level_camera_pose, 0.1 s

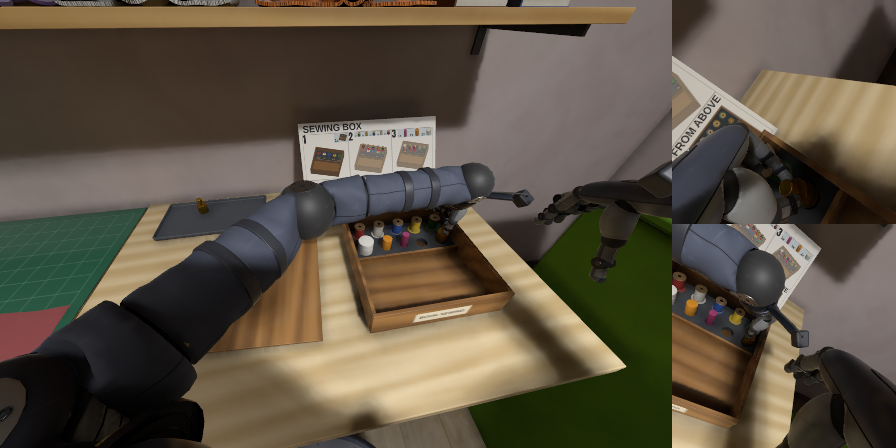R 363 271 257, 0 100 0, 0 0 100, 96, tips 15 -12 123, 21 106 124, 4 106 125, -13 107 122, -28 104 102. L 297 434 474, 0 100 0, -31 0 -95, 5, tips 15 -32 124, 16 -59 125, 7 -45 62, -10 -42 56, -22 -42 51. Base. Head 20 42. Camera 1307, 0 67 74, 100 0 0
R591568314500600500500500600096t500500500i500500500m500500500r500500500l500500500 L574608369500600500469500405005t500500500i500500500m500500500r500500500l500500500 B500500500 E500500

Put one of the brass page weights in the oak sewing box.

L574609368500600500469500405000t502480493i503519492r500500501
